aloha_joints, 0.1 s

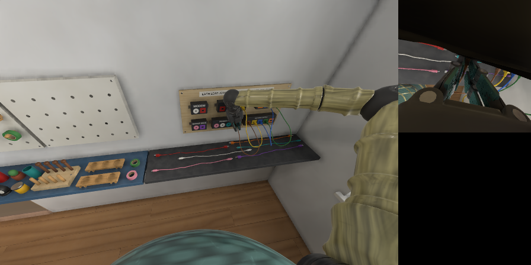R joints 113 51 63 109 -100 -87 53, 751 -325 929, 19 -33 -92, 2 -94 34, 12. Torso joints 576. Base. Camera 132 -11 1434, 76 -10 -65, -13 -99 0
[1.964, 0.889, 1.098, 1.905, -1.742, -1.516, 0.931, 0.10, 0.576, 0.000, 0.000, 0.000]

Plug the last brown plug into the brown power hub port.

[1.962, 0.896, 1.105, 1.914, -1.754, -1.519, 0.938, 0.27, 0.575, 0.000, 0.000, 0.000]
